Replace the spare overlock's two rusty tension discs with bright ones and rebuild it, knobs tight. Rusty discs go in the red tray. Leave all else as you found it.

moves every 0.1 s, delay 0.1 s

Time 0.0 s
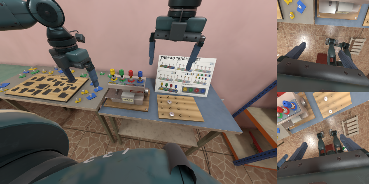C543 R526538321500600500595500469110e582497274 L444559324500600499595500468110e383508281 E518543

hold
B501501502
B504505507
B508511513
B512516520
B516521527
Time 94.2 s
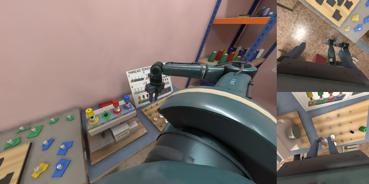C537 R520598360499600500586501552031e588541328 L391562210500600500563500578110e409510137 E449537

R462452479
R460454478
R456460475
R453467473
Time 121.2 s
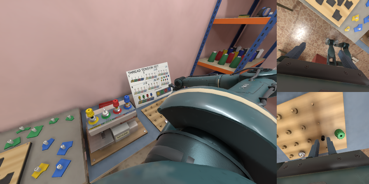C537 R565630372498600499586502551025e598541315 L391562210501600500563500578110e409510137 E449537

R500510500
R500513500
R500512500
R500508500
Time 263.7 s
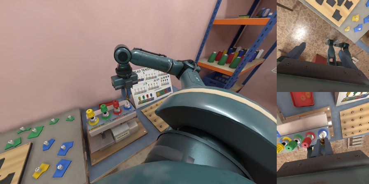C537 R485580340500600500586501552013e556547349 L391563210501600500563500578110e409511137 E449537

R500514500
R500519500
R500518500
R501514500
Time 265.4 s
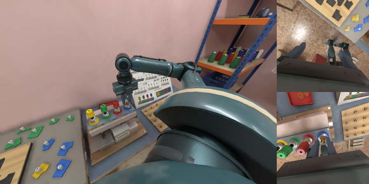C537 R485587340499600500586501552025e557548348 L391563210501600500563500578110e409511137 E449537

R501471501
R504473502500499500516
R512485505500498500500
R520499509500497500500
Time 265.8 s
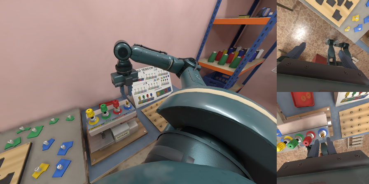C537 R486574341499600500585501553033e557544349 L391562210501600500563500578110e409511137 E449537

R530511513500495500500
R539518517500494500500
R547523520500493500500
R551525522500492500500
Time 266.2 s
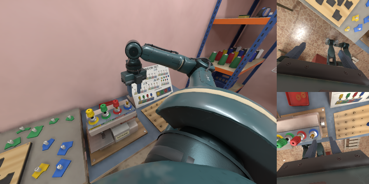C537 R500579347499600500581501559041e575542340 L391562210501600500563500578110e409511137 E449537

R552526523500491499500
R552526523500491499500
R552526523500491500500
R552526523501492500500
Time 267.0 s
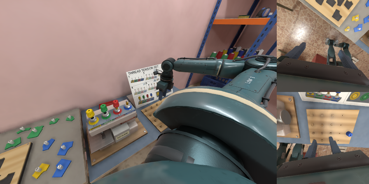C537 R543602366499600499564501577041e597532315 L391563210501600500563500578110e409511137 E449537

R552525523501491500500
R551526522501491500500e503504496
R549528521500492500500
R543530519500493499500
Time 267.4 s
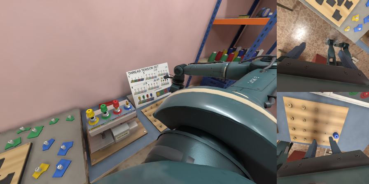C537 R565613375499600500554501584041e598533314 L391563210501600500563500578110e409511137 E449537

R530532513500495499500
R516532507501496500500
R506525503
R502516501
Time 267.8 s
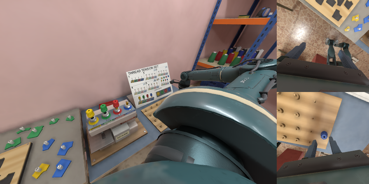C537 R576625380499600500549501587041e596535317 L391562210501600500563500578110e409511137 E449537

R500507500
hold
R499500500
hold
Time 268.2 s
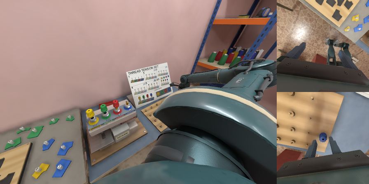C537 R577629380499600500548500587041e595536319 L391562210501600500563500578110e409511137 E449537

hold
R500504501
R500508501
R499515501
R500519500
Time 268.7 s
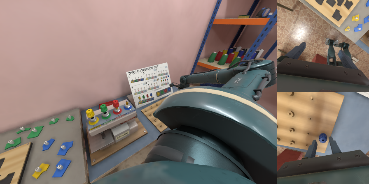C537 R577631381499600500549500587041e594537321 L391562210501600500563500578110e409511137 E449537

R500516500
R500511500
R500506500
hold
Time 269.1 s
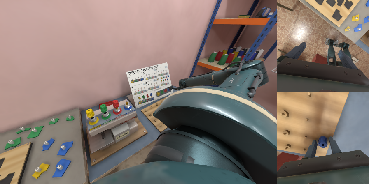C537 R577638381499600500549501587041e593538323 L391562210501600500563500578110e409511137 E449537

hold
hold
R500499500500500500460
hold
R500500500
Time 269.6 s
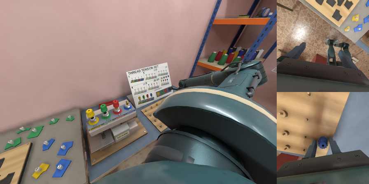C537 R577638381499600500549500587032e593538323 L391562210501600500563500578110e409511137 E449537

hold
hold
hold
R500497500
R500492500
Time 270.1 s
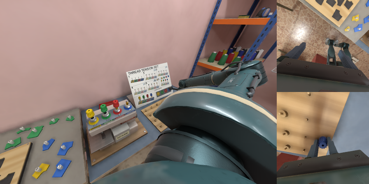C537 R577638381499600500549500587029e593538323 L391562210501600500563500578110e409511137 E449537

R500483500
R500474500
R497466499500499500500e510495485
R494460497500498500500
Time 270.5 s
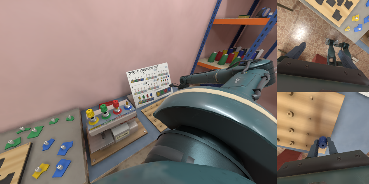C537 R576627380499600500548500588029e596536318 L391562210501600500563500578110e409511137 E449537

R483461493500493500500
R470467487499487500500
R457472482499481500500
R450474478500478500500
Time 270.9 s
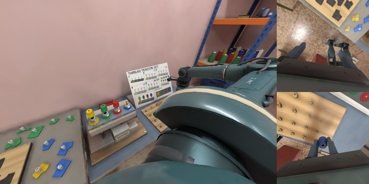C537 R565612375499600500532500595029e598533314 L391563210501600500563500578110e409511137 E449537

R447474476500477500500
R446473476500477500500e496503507
R445473477499477500500e493506513
R445473477499477500500e488509520
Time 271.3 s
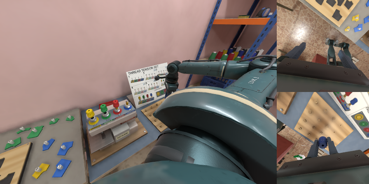C537 R542600366500600501498499600029e597533316 L391562210501600500563500578110e409511137 E449537

R445473476499476500500
R446473476500476501500
R446474476500477501500
R445473476499477500500
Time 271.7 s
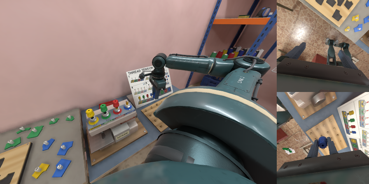C537 R519589355500600501464499593029e589537328 L391562210500600500563500578110e409511137 E449537

R445473476499477500500
R445473477500476500500
R449475478500478500500e448511535
R455479480499481500500e450506528
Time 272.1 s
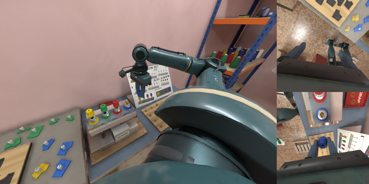C537 R497578346501600501435500576029e568543344 L391562210500600500563500578110e409511137 E449537

R464489484499485500500e460502519
R474502488500488500500e472503511
R484511493500493501500e486504505
R493514497500497501500e496505501 Le500502500
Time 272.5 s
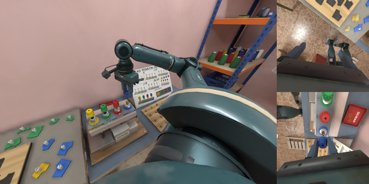C537 R486576341501600501423500564029e557544349 L391562210501600500563500578110e409511137 E449537

R499510499
R500505499
hold
hold
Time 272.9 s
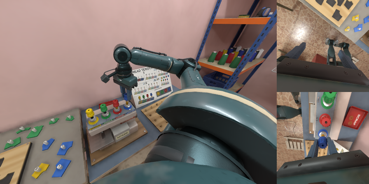C537 R485579340500600501422500563029e556545349 L391562210501600500563500578110e409511137 E449537

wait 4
R500501501501500501500
R500503501
R500506500
R499507500
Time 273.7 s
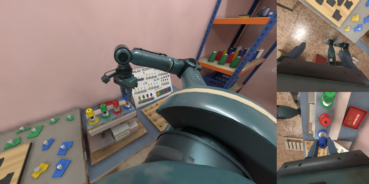C537 R485580340499600502422498563029e556545349 L391562210501600500563500578110e409511137 E449537

R499507500
R500506499499504499500
R500504499499522499500
R500502500500542500500
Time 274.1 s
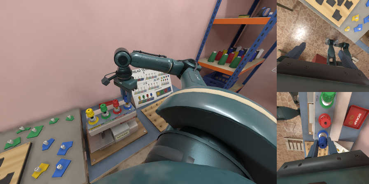C537 R485582340500600501431499572029e556546349 L391562210501600500563500578110e409511137 E449537

R500502500500553500500
R500502500500555500500
R500502500500556500500
R500502499500556500500
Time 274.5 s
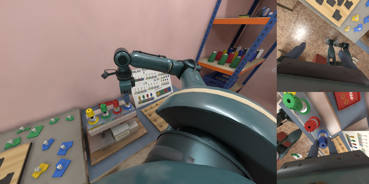C537 R485582340500600501491499600029e556546349 L391562210501600500563500578110e409511137 E449537

R500502499500555500500e502496500
R500502499500555500500
R500502499500555501500
R500501499500556500500
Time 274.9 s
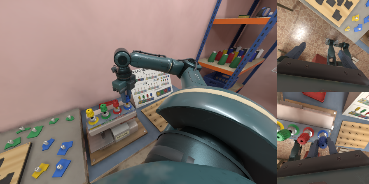C537 R485583340500600500565500576029e556545349 L391562210500600500563500578110e409511137 E449537

R500501499500555500500
R500501499500556500500
R500501499500555500500
R500501499500555500500
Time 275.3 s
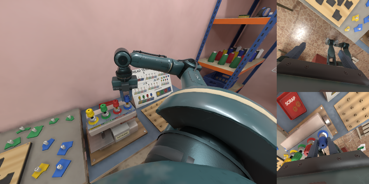C537 R485583340500600500600500497029e556546349 L391562210501600500563500578110e409511137 E449537

R499501499500555500500
R499501499501555500500
R499501499501556501500
R499501499500552501500e501496500
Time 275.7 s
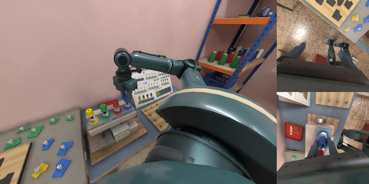C537 R485583340500600501567501426029e556546349 L391562210501600500563500578110e408511137 E449537

R499501499500534501500
hold
hold
hold
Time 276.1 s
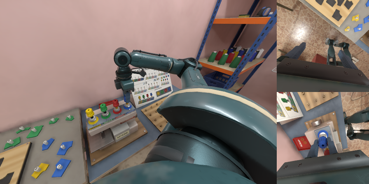C537 R485582340500600501543501410029e557544349 L391561210501600500563500578110e409511137 E449537

R499501499500500500510
R499501499500500500508
hold
hold
R500500500500488501500
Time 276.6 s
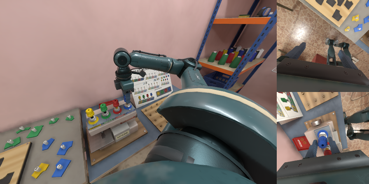C537 R485583340500600501543500410037e556545349 L391561210501600500563500578110e409511137 E449537

R500500500500466500500
R500500500500450500500
R500500500499445500500
R500500500499444500500
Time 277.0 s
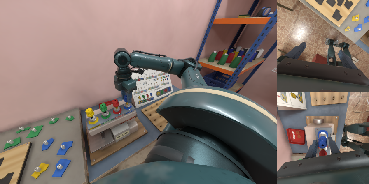C537 R485583340500600501582501443037e557545349 L391561210501600500563500578110e409511137 E449537

R500500500500443500500
R500500500500443500500
R500500500500443500500e500498500
R500500500500444499500
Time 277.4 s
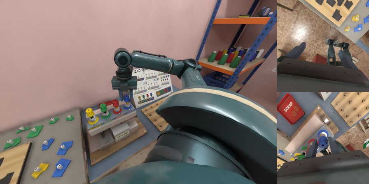C537 R485583340500600500598500521037e557545349 L391561210501600500563500578110e409510137 E449537

R500500500500443500500
R500500500499444500500
R500500501500444500500
R500500500500443500500
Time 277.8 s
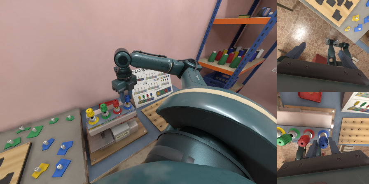C537 R485583340500600500551500586037e556546349 L391562210501600500563500578110e409511137 E449537

R500500500500443499500
R500500500500443499500e499497501
R500500500500444500500
R501499500500444500500
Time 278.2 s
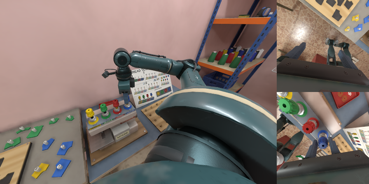C537 R484582340501600500472500596037e556545349 L391561210501600500563500578110e409511137 E449537

R501500500500443500500
R500500500500443500500
R500500500499444500500
R500500500500444499500
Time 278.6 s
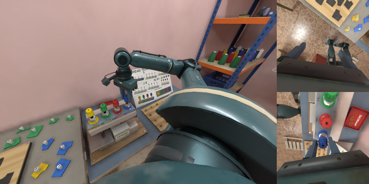C537 R485582340500600501410500544037e556546349 L391561210501600500563500578110e409510137 E449537

R500500500500444500500
R499500500500443500500
R500500500500443500500e501497500
R500500500500443500500
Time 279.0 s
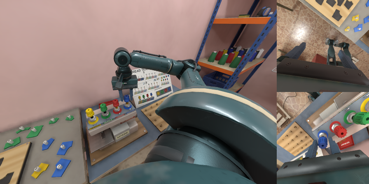C537 R485582340500600501407501464037e556546349 L391561210501600500563500578110e409511137 E449537

R500499500499444500500
R500500500499444499500
R500500500500443500500
R500500500500455500500
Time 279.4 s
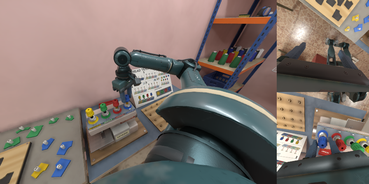C537 R485582340500600501453501412037e556546349 L391561210501600500563500578110e409510137 E449537

R500500500500478500500
R500500500500494500500
hold
R500500500
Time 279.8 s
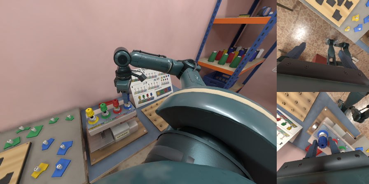C537 R485582340500600501492501400037e556546349 L391561210501600500563500578110e409510137 E449537

R500500500500500500463
hold
hold
hold
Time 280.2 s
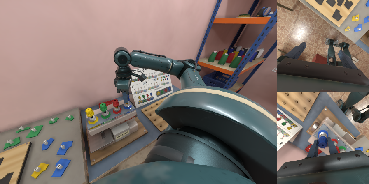C537 R485582340500600501492501400029e556546349 L391561210501600500563500578110e409510137 E449537

hold
hold
R500500500500513500500
R500500500500535500500
R500500500500551500500
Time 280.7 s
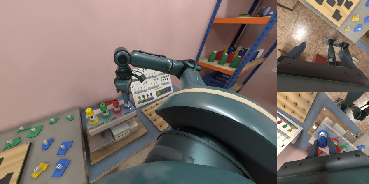C537 R485582340500600501470501405029e556546349 L391561210501600500563500578110e409510137 E449537

R500500499500555500500e501497500
R500500499501556500500
R500500499501556500500
R500500499500556500500
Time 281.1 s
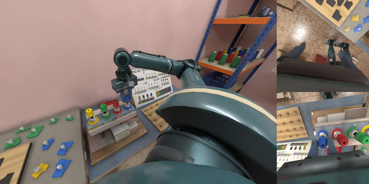C537 R485582340500600501410501456029e556546349 L391562210500600500563500578110e409511137 E449537

R500500499500557500500
R500500499500557500500
R500500499501557500500
R500500499501556500500e500497500
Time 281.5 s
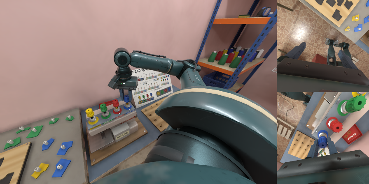C537 R485582340501600501407500537029e556547349 L391562210501600500563500578110e409511137 E449537

R500500499500556500500
R499500499500557501500
R499500499500557501500
R499500499500557501500
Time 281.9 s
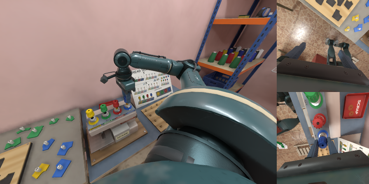C537 R485583340501600500454500589029e556547349 L391562210500600500563500578110e408511137 E449537

R500500499501557500500
R500500499501557500500
R499500499501556501500e502497500
R499500500501556501500
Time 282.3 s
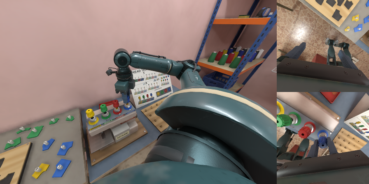C537 R485583340500600500544500590029e556546349 L391562210501600500563500578110e408511137 E449537

R499500499501556500500
R499500499500557500500
R500500499500557500500
R500500500501556500500
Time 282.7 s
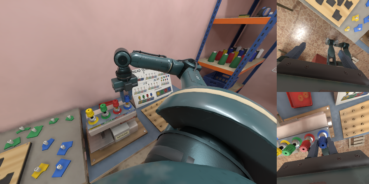C537 R485583340500600500596500529029e556546349 L391562210500600500563500578110e409511137 E449537

R499500500501556500500
R499500500501557500500e501496501
R499500500500557500500
R499500500500557500500
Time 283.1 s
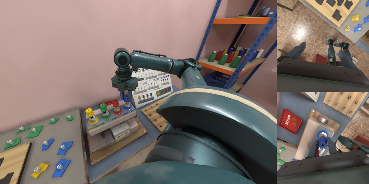C537 R485582340500600500586500450029e556544349 L391561210501600500563500578110e409510137 E449537

R500500500501557501500
R500500500501544500500
R499500500500522500500
R499500500500506500500
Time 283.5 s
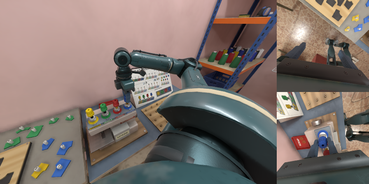C537 R485582340500600501543500410029e556545349 L391561210501600500563500578110e409510137 E449537

hold
hold
R500500500500500501510
R500500500500500501509
hold
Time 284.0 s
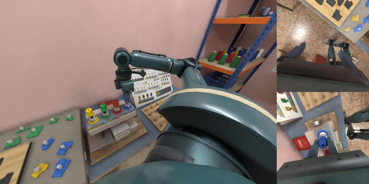C537 R485582340500600501542501409033e557545349 L391561210501600500563500578110e409510137 E449537

hold
R500500500500488500500
R500500500500466499500
R500500500500450499500
